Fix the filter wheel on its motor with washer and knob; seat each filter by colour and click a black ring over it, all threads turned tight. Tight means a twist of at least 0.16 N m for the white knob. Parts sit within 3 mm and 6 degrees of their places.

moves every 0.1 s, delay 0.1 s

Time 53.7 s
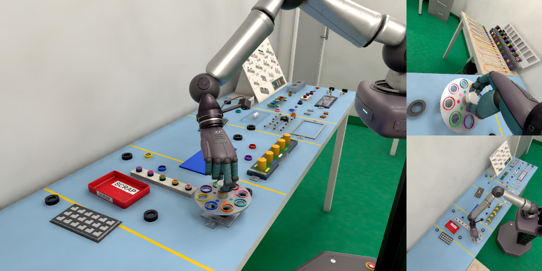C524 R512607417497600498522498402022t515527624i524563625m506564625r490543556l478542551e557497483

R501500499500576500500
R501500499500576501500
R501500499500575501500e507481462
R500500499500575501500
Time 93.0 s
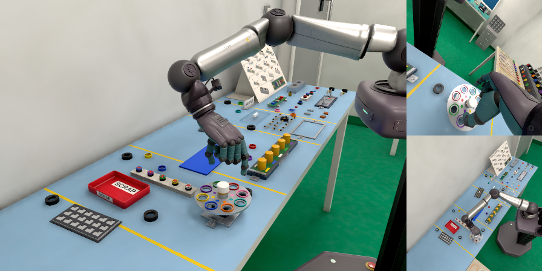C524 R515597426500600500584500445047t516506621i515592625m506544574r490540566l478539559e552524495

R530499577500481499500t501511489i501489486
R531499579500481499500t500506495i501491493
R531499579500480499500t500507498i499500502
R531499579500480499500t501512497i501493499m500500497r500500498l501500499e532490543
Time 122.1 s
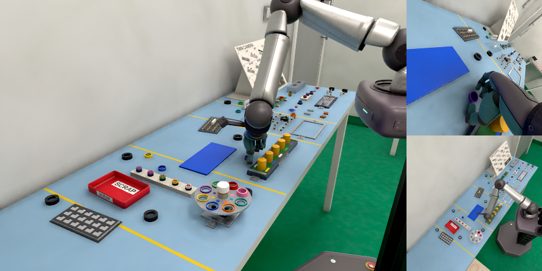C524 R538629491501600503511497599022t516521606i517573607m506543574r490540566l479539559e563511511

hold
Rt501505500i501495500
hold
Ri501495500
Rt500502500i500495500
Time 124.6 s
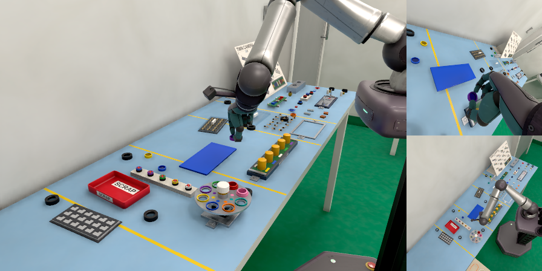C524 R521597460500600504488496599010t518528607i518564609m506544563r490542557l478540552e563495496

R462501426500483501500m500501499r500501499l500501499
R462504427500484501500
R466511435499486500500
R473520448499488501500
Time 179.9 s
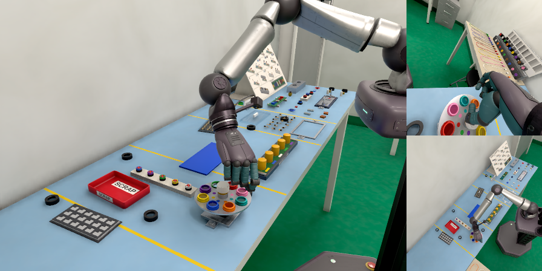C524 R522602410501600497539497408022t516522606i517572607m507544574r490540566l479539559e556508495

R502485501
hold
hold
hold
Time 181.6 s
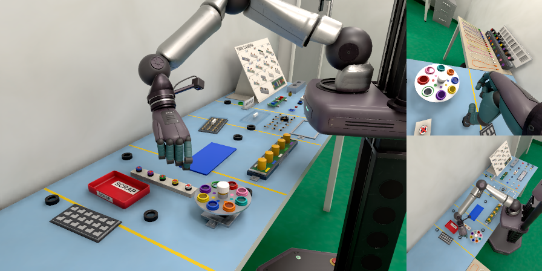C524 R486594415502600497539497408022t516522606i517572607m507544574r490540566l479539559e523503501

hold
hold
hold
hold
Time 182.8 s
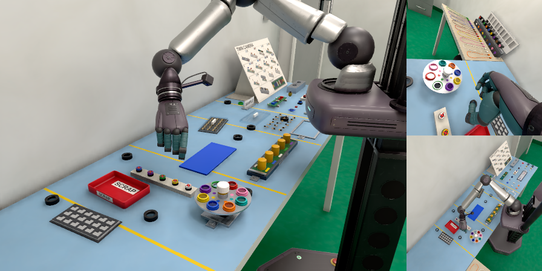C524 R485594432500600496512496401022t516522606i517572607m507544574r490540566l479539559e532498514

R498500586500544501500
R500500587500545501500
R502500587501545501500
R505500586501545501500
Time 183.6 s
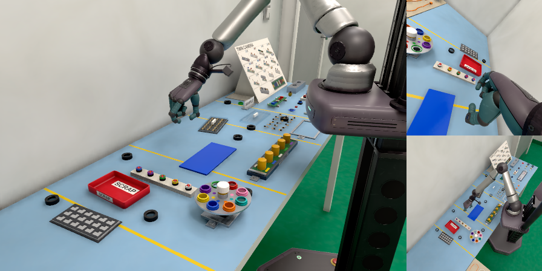C524 R486594488495600501422497438022t516522606i517572607m507544574r490540566l479539559e566481531

R514499584502546501500
R517500584502546501500
R519500584502546500500
R522500583502546500500
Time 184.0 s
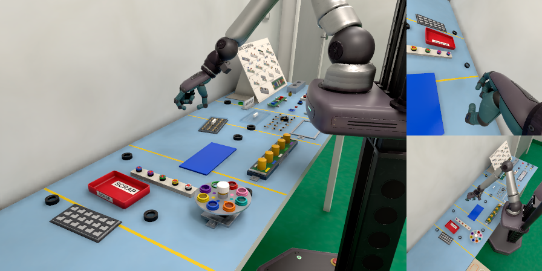C524 R490594516496600504401496485022t516522606i517572607m507544574r490540566l479539559e574474529

R523499582503546499500
R525499582503546499500e479488472
R526498581503546499500
R529499581502546499500
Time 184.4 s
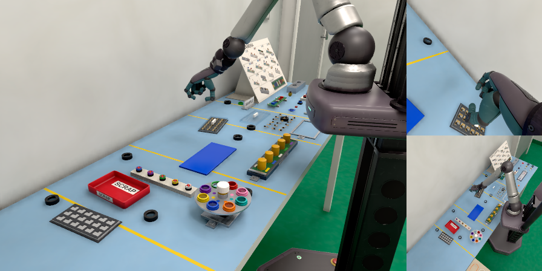C524 R498594544500600507407497537022t516522606i517572607m507544574r490540566l479539559e571469521

R530499578502544498500
R528499567502538498500
R523498555502532498500
R520499546502527499500
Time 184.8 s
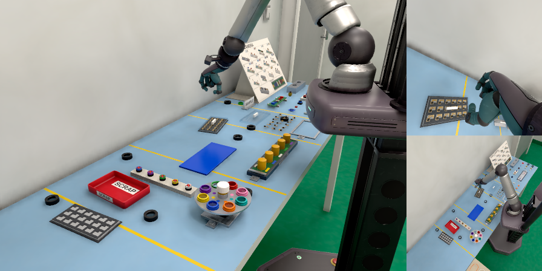C524 R509595570505600507437498578022t516522606i517572607m507544574r490540566l479539559e558469511

R519498544502525499500
R520498546501526499500
R522497549501528499500
R526495554502531499500
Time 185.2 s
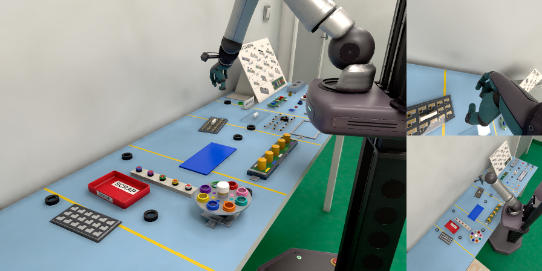C524 R517595586509599505464498593022t516522606i517572607m507544574r490540566l479539559e537480498

R533495562502536498500
R540499569501540498500
R544505572501543498500
R544517567501541498500
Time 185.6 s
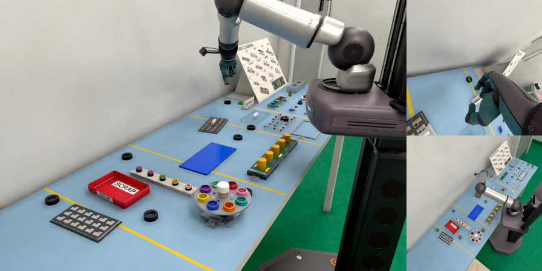C524 R526594605512599502502498600022t516522606i517572607m507544574r490540566l479539559e519509495

R541535558501536498500
R533549543500528499500
R522556527500518499500e519556536
R511552513
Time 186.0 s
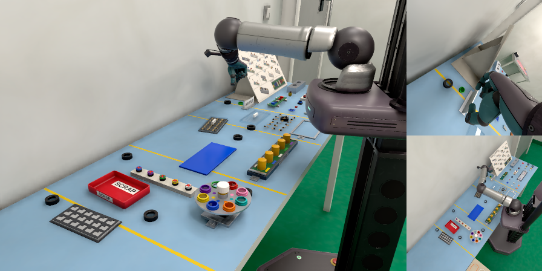C524 R540603625514599497543497590022t516522606i517572607m507544574r490540566l479539559e522533514

R504542504
R501529500
hold
R501506499
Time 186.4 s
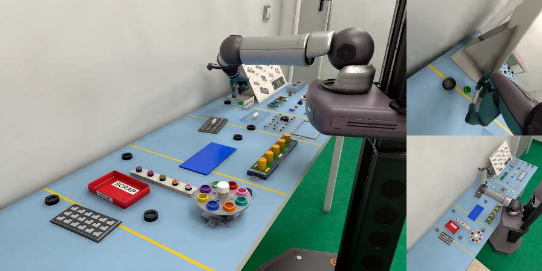C524 R543619628514599495550497587022t516522606i517572607m507544574r490540566l479539559e526545519

hold
hold
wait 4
R501498498
hold
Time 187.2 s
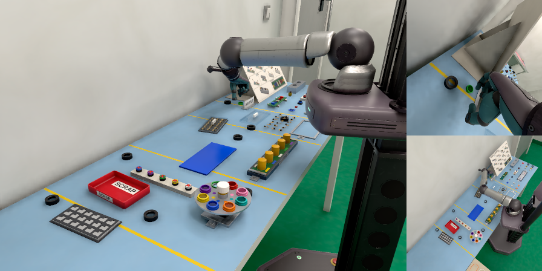C524 R543620628514599496550497587022t516522606i517572607m507544574r490540566l479539559e526546519

hold
hold
R504502504500499499500
R507505510499498498500
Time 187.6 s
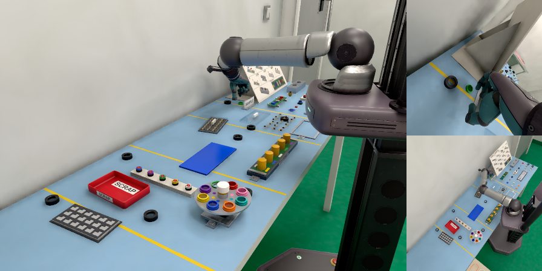C524 R543620628514599496549497587022t516522606i517572607m507544574r490540566l479539559e526546519

R511510515498496497500
R511513517498496496500
R510514515
R508514511
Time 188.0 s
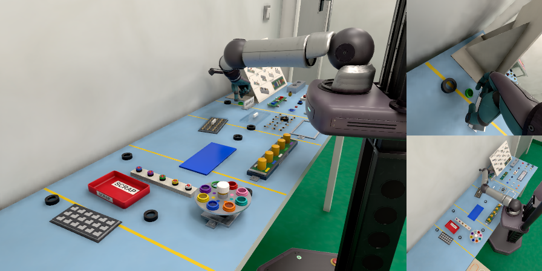C524 R546624633518598494546497589022t516522606i517572607m507544574r490540566l479539559e530548524

R505513506
R502511502
R501508499
R501504499
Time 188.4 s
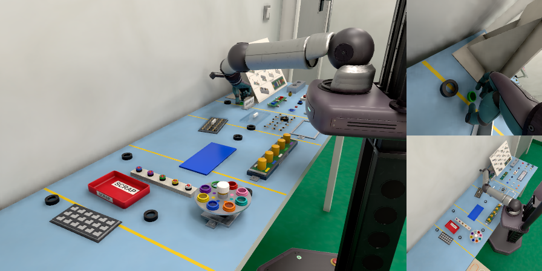C524 R547628635519598494546497589022t516522606i517572607m507544574r490540566l479539559e533552527

hold
hold
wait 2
Rt501505500i501495500
hold
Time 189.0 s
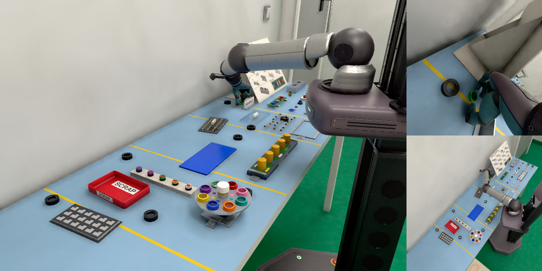C524 R547629635519598494546497589022t516522606i517572607m507544574r490540566l479539559e533552527

Ri501495500
Ri500495500
Rt500501500i500495500
Rt500502500i500495500
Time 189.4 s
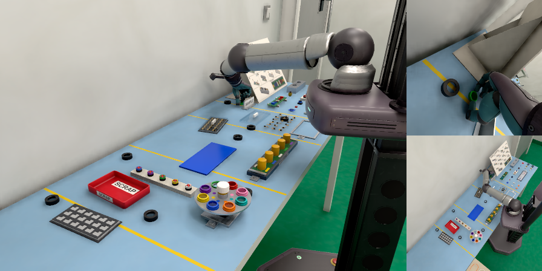C524 R547629635519598494546497589013t517527606i517565607m507544574r490540566l479539559e533552527

Rt500503500i500495500
Rt500501499i500499499r500500499
Rt501503498i501497498m500499498r500500497l500501498
Rm500500497l501500497
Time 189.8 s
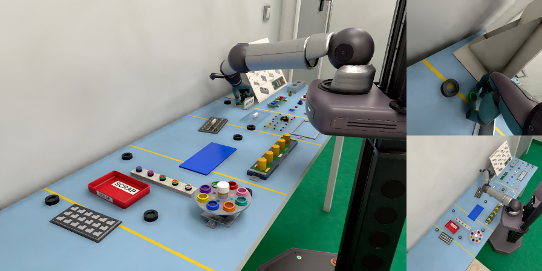C524 R547629635519598494546497589011t517527606i518563608m507544574r490540566l479539559e533552527

R501498499t501504499i501495499m500500497r500500497
R500494499i501494498m500500497r500500497l501500498
R499488496m500500497r500500497l500500498
R496482491m500500497r500500497l500500498
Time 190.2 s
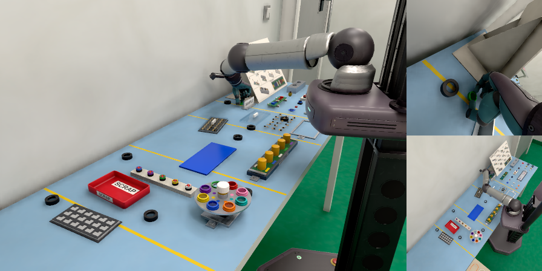C524 R547628635519598494546497589010t518528607i518563608m507544570r490540562l479539556e533552527

R492476484t499504498m500500497r500500497l500500498e485487483
R487471477e480483475
R486462476m500500497r500501498l500501498e479477473
R490452479e481471476
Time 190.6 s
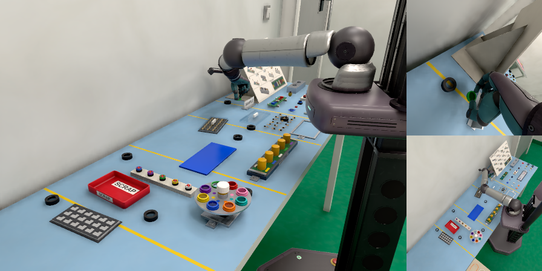C524 R545622631519598494546496589010t517528607i518563608m507544567r491540559l479539554e529548523

R494444475e481463472
R495443462500499500500m500501498r499501498l500501499
R492452443e474463443
R490470428499498500500e474473428
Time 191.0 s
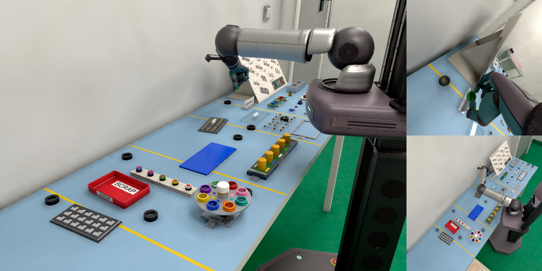C524 R541603621518598495545496589010t517528607i518563608m507544564r490541557l478541552e522536513

R489485419r500502499l500501499
R488494416
R488498414500499499500
R488499414500498499500e496492417
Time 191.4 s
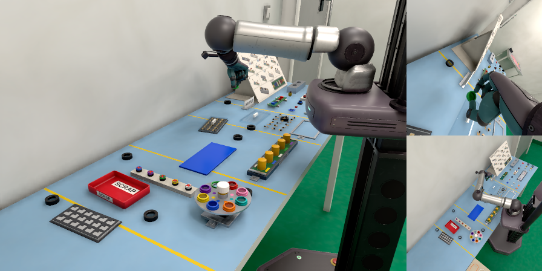C524 R537597595518598495544497590011t517528607i518563608m507545563r490543556l478542551e514528489

R489500414e502497415
R489500415e509498416
R489500415499499500500e516498415
R488500415499499500500e523500416
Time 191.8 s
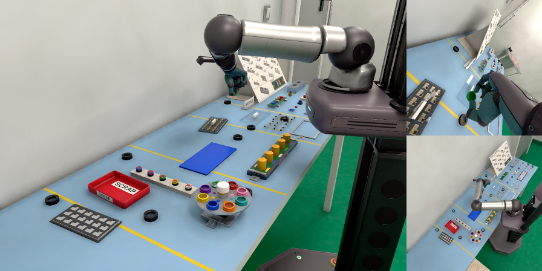C524 R532597567519598496542496591011t517528607i518563608m507545563r490543556l478542551e513526461

R488499416499498500500e530500417
R488499416e536503422
R488500416e542503426
R488500416500499500500e548505430
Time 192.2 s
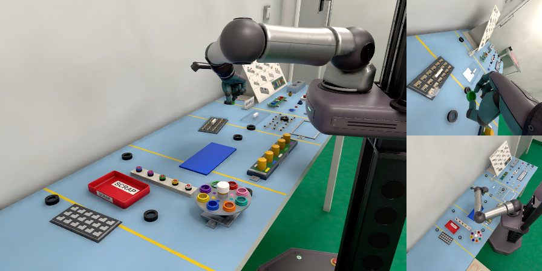C524 R528597539518598495540497592011t517529607i518563608m507545563r490543556l478542551e521525433

R488500416500499500500e553503435
R488499416e557502440
R488500416499499499500e558503447
R487500416499498499500e557503456
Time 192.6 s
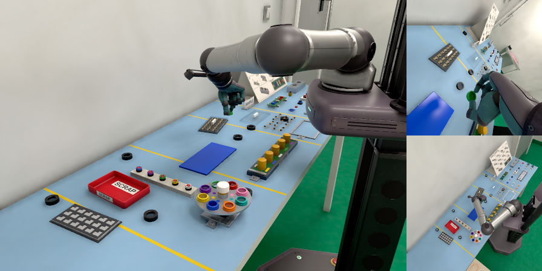C524 R523597511518598496539496592011t517529607i518563608m507545563r490543556l478542551e538527410

R487500416e556503462
R487500416e554501468
R488499416499499500500e551500474
R487500416e548499478
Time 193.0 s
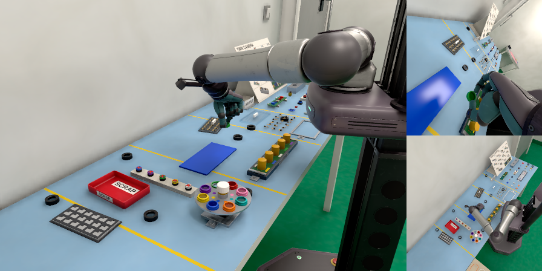C524 R519597483519598496537496593011t517529607i518563608m507545563r490543556l478542551e557528396

R487500415499498500500e541500484
R487499415e535499488
R487501415500498500500e529500491
R487504417e521501494
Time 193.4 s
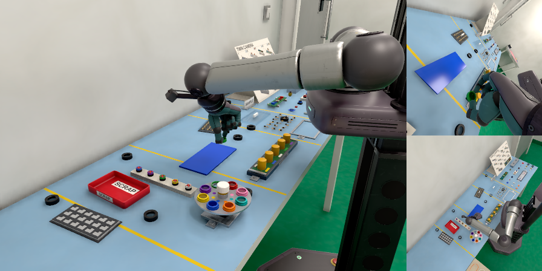C524 R514597456519598496536496593011t517529607i518563608m507545563r490543556l478542551e571528389

R488511425e513506496
R491520440499499500500e504512498
R494527459
R497531479
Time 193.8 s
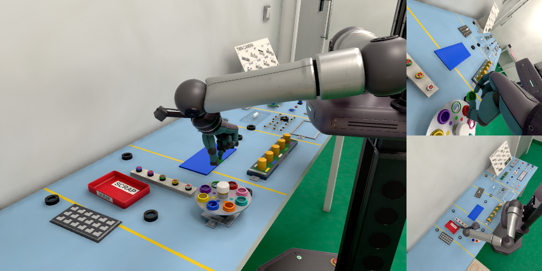C524 R510601432519598497534496594011t517529607i518563608m507545563r490543556l478542551e577529387

R498529492
R500525499
R500518500
hold
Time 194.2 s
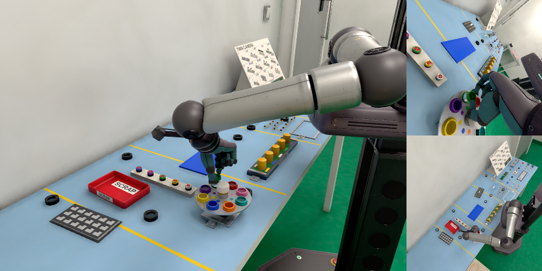C524 R509611428519598497534496594011t517529607i518563608m507545563r490543556l478542551e576534388

hold
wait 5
R501499502
hold
R501500502
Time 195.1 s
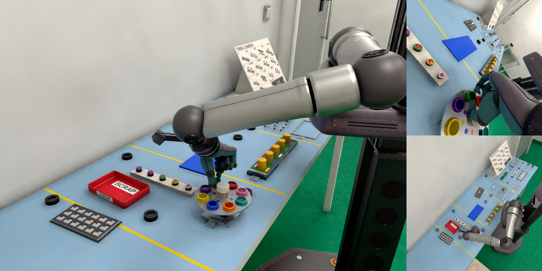C524 R509612428519598497534497594011t517529607i518563608m507545563r490543556l478542551e576535388

Rt501504498
hold
hold
R504500501502500508500t501505497e516506495
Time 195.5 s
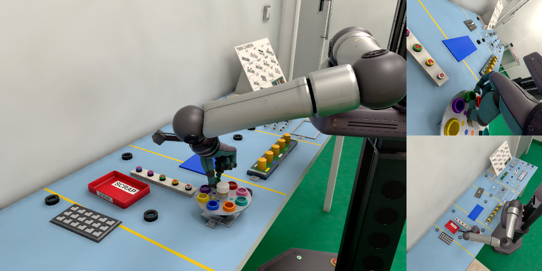C524 R509613429519598497534497594011t518528607i518563608m507545563r490543556l478542551e575535388

R506501501503500514500t501509495i502491495m500500501r500500501
R506501500503500514500t501510495i502489495
R504501500t501511495i502487495m499500500
R501503501m500500499r500500499
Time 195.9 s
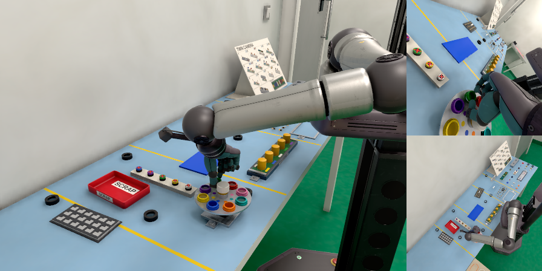C524 R510613429508600499534498594010t518529607i518564608m507545564r490543556l478542551e582537386

R501505501i502487494
R501508501
R501510501
R502508501500502500500
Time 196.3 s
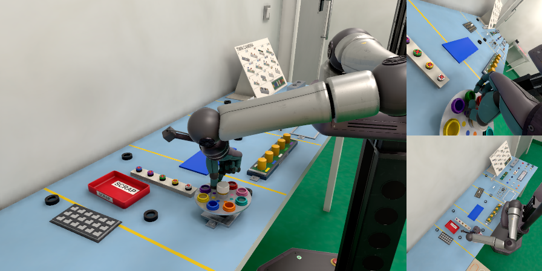C524 R510614429506600500534498594010t519529607i518563609m507545563r490543556l478542551e584538386

R502504501500503500500t500511496i502490495
R502497501500503500500t499505499
R502494501t499504499i500497500
R501494501t500505498i500496499
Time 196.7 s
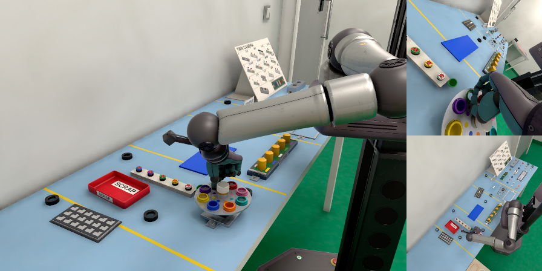C524 R511616429506600500537498593000t519539603i521551604m507545563r490543556l478542551e583539386

Rt500506498i500494499
Rt500507497i501493498
hold
R501498501t500506498i501495498m500501499r499501499l500500499
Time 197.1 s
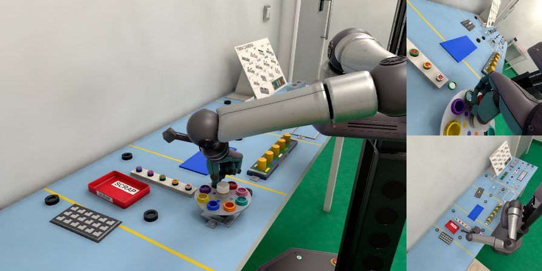C524 R511615429506600500537498593000t518540605i520550606m507545563r490543556l478542551e583538386

R501493501t500499501i500503500m500500502r500500502l500499501
R501486501t499489501i498515502m500499504r500499504l501499503
R501477501t498484500i497522501m500499508r500497508l501498508
R501471501500497500500t498484500r500498505l501498505
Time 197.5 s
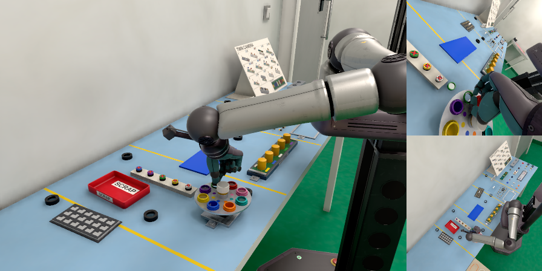C524 R511613429506600500537498593002t518534606i519559607m507544565r490542558l478541553e583537386

R499467502500487500500t499487501m499500506l500499502e516485498
R497467503500474499500t499494501m499499505r500500502l500500502
R495473505500460499500t500499501l500500502
R493480506500450499500m500500502r500500502e539484499
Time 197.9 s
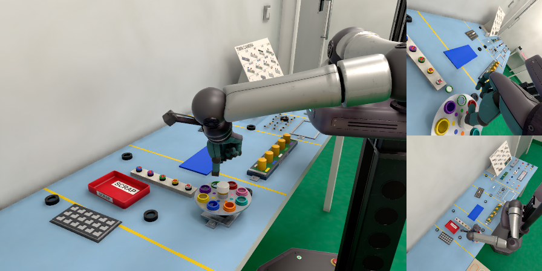C524 R510602430506600500521498598023t516520606i517573607m506543573r490540563l478539557e587531385

R493487507501445499500r500500502l500500501e541482501
R492491508502442499500l501500501e539478503
R492494508502442500500
R492496508502442500500e513441514
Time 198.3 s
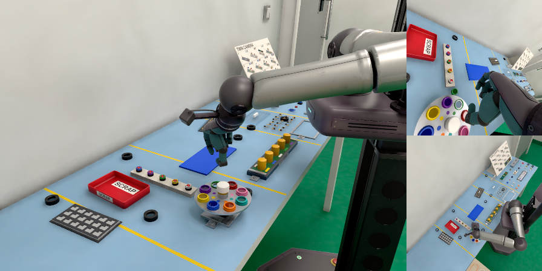C524 R507598432507600505460498592022t517521607i517573607m506544574r490540566l479539559e599525385

R493498508501444500500
R494500508501446500500
R495501508501451500500
R495501507501455501500
